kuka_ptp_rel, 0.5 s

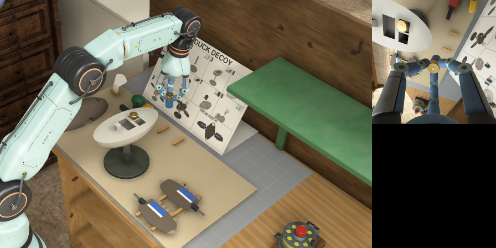R joints 3 27 54 3 96 10, 535 -16 241, -15 4 -99, 96 -22 -15, 20, tips 0 -18 146, 14 8 146, -16 10 146. Torso joints 151. Base. Camera -365 -949 1268, 54 52 -66, 72 -69 6

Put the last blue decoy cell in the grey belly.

PTP_REL {A1 0.43, A2 -13.92, A3 24.97, A4 3.19, A5 -7.64, A6 14.36}
GRIP(5.4)
